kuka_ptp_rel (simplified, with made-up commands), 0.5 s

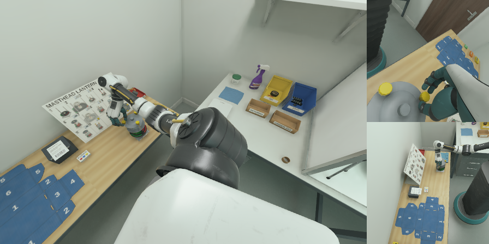R joints 40 26 66 60 -110 -88, 503 -338 972, 0 0 -100, 0 100 0, 23, tips 15 28 124, 24 65 126, 6 66 125, -10 41 66, -22 39 59. Torso joints 460. Base. Head -69 54. Camera 19 -73 1553, 21 -55 -81, -93 -37 0

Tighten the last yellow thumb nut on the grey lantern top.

PTP_REL {A1 -0.35, A2 -0.02, A3 0.47, A4 -0.13, A5 0.38, A6 0.50}
GRIP(21.6)
SET_thumb({thumb_x -1.0, thumb_y -0.5, thumb_z 0.1})
SET_index({index_x 0.0, index_y -2.9, index_z 0.0})
SET_middle({middle_x 0.0, middle_y -2.5, middle_z 0.0})
